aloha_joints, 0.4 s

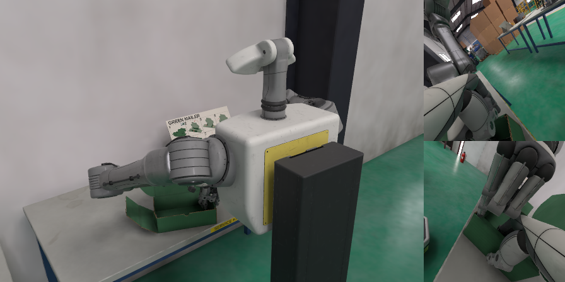R joints 73 46 -121 99 32 2 35, 548 -95 831, 1 5 -100, 15 99 5, 14, tips 16 37 134, 25 67 135, 7 66 135, -11 67 131. L joints 59 34 -84 88 -74 30 122, 478 -80 901, 2 -20 -98, 16 97 -19, 0, tips 23 -48 87, 19 -50 134, 6 -47 80, -11 -43 72. Torso joints 833. Base. Camera -629 612 1726, 79 -48 -39, -53 -84 -3
[1.030, 0.594, -1.472, 1.542, -1.289, 0.531, 2.130, 0.00, 0.023, -0.048, 0.087, 0.019, -0.050, 0.134, 0.006, -0.047, 0.080, -0.011, -0.043, 0.072, 1.277, 0.805, -2.110, 1.730, 0.565, 0.027, 0.611, 0.13, 0.016, 0.037, 0.134, 0.025, 0.067, 0.135, 0.007, 0.066, 0.135, -0.011, 0.067, 0.131, 0.833, 0.000, 0.000, 0.000]

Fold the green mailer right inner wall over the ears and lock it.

[1.073, 0.632, -1.482, 1.615, -1.308, 0.525, 2.205, 0.00, 0.023, -0.048, 0.087, 0.019, -0.051, 0.134, 0.007, -0.047, 0.080, -0.011, -0.044, 0.072, 1.277, 0.804, -2.110, 1.729, 0.565, 0.028, 0.611, 0.00, 0.019, 0.064, 0.123, 0.023, 0.054, 0.130, 0.006, 0.059, 0.132, -0.011, 0.063, 0.132, 0.833, 0.000, 0.000, 0.000]
